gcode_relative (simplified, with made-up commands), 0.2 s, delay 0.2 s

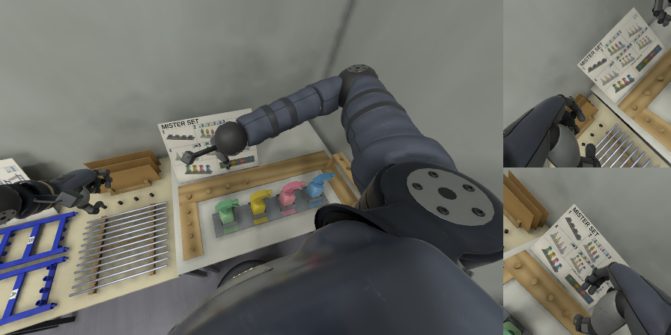R 462 -142 314, -3 -5 -100, 100 -8 -3, 40, tips 14 19 124, 23 74 125, 6 74 125, -10 41 64, -22 40 58. L 500 199 343, 0 0 -100, -88 48 0, 24, tips 16 -20 106, 17 -74 107, 6 -44 74, -10 -40 66, -21 -39 59. Base. Head -31 56. Camera 111 -37 799, 48 -29 -83, -52 -85 0

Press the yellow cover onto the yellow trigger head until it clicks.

T1 G91 G1 X9.7 Y6.1 Z7.8 A0.6 B-0.3 C1.2 S40.4
T1 M100 (ring) 0.0 -1.0 0.8
T1 M100 (little) 0.9 -1.0 0.8
T2 G91 G1 X0.0 Y0.0 Z0.0 A0.0 B0.0 C0.0 S24.2
